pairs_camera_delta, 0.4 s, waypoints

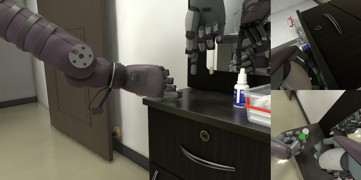R 131 -63 539, -11 98 -15, 35 17 92, 0, tips 35 88 105, 29 118 140, 5 32 67, -9 30 61, -22 31 56. L 92 8 663, 63 13 77, -76 -12 64, 12, tips 15 -23 139, 15 -62 140, 7 -37 66, -10 -37 58, -23 -35 52. Camera 789, -4 -98 -21

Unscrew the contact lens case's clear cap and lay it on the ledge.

R: position x=+0 y=+0 z=+0 thumb thumb_x=+1 thumb_y=+1 thumb_z=+0 index index_x=+0 index_y=+0 index_z=+0 middle middle_x=+0 middle_y=+0 middle_z=+0 ring ring_x=+0 ring_y=-1 ring_z=+0 little little_x=+0 little_y=+0 little_z=+0 | L: position x=+1 y=+1 z=-5 rotation rx=+0.6 ry=+15.5 rz=+3.6 grip=-12 thumb thumb_x=+1 thumb_y=-12 thumb_z=-3 index index_x=+1 index_y=+13 index_z=-4 middle middle_x=+0 middle_y=+0 middle_z=+0 ring ring_x=+0 ring_y=+0 ring_z=+0 little little_x=+0 little_y=+0 little_z=+0
